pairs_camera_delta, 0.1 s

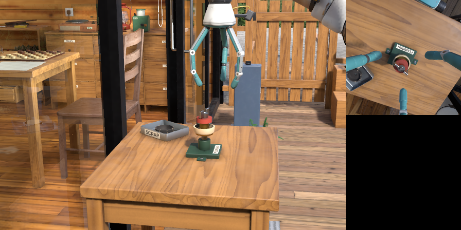R 122 -90 1325, 1 96 27, -31 26 -91, 90, tips 0 -51 199, 44 26 199, -44 25 199. Camera 1296, -2 -96 -27

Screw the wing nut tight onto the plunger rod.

position x=+20 y=-6 z=+7 rotation rx=+0.1 ry=+0.1 rz=-0.3 grip=+1 thumb thumb_x=+0 thumb_y=+0 thumb_z=+0 index index_x=+0 index_y=+0 index_z=+0 middle middle_x=+0 middle_y=+0 middle_z=+0
